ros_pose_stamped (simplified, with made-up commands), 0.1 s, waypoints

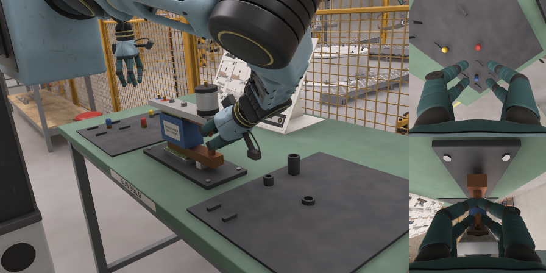R 331 -122 92, 0 82 -57, -100 0 0, 0, tips 19 -7 128, 19 5 127, -19 13 131, -19 -14 131. L 369 382 165, 0 0 -100, -71 -71 0, 31, tips 19 24 131, 19 -23 131, -19 -24 131, -19 23 131. Base. Camera -129 -778 381, 52 79 -33, 81 -58 -9
right_pose: {position: {x: 0.3315, y: -0.1218, z: 0.0916}, orientation: {x: -0.626, y: 0.627, z: 0.328, w: 0.327}}
right_gripper: {position: 0.0000}
right_thumb: {thumb_x: 0.0185, thumb_y: -0.0073, thumb_z: 0.1280}
right_index: {index_x: 0.0186, index_y: 0.0051, index_z: 0.1272}
right_middle: {middle_x: -0.0186, middle_y: 0.0133, middle_z: 0.1305}
right_ring: {ring_x: -0.0186, ring_y: -0.0135, ring_z: 0.1306}
left_pose: {position: {x: 0.3686, y: 0.3816, z: 0.1650}, orientation: {x: -0.923, y: 0.384, z: 0.000, w: 0.001}}
left_gripper: {position: 0.0310}
left_thumb: {thumb_x: 0.0186, thumb_y: 0.0237, thumb_z: 0.1313}
left_index: {index_x: 0.0186, index_y: -0.0235, index_z: 0.1311}
left_middle: {middle_x: -0.0186, middle_y: -0.0235, middle_z: 0.1312}
left_ring: {ring_x: -0.0186, ring_y: 0.0233, ring_z: 0.1310}
base: {forward: 0.0000, left: 0.0000, turn_left: 0.000}

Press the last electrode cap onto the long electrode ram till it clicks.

right_pose: {position: {x: 0.3319, y: -0.1225, z: 0.0921}, orientation: {x: -0.628, y: 0.629, z: 0.323, w: 0.325}}
right_thumb: {thumb_x: 0.0185, thumb_y: -0.0046, thumb_z: 0.1266}
right_index: {index_x: 0.0186, index_y: 0.0001, index_z: 0.1245}
right_middle: {middle_x: -0.0186, middle_y: -0.0010, middle_z: 0.1243}
right_ring: {ring_x: -0.0186, ring_y: 0.0008, ring_z: 0.1244}
left_pose: {position: {x: 0.3689, y: 0.3816, z: 0.1651}, orientation: {x: -0.924, y: 0.383, z: -0.001, w: 0.000}}
left_gripper: {position: 0.0314}
left_thumb: {thumb_x: 0.0186, thumb_y: 0.0233, thumb_z: 0.1305}
left_index: {index_x: 0.0186, index_y: -0.0233, index_z: 0.1306}
left_middle: {middle_x: -0.0186, middle_y: -0.0234, middle_z: 0.1306}
left_ring: {ring_x: -0.0186, ring_y: 0.0235, ring_z: 0.1308}
base: {forward: 0.0000, left: -0.0001, turn_left: 0.000}
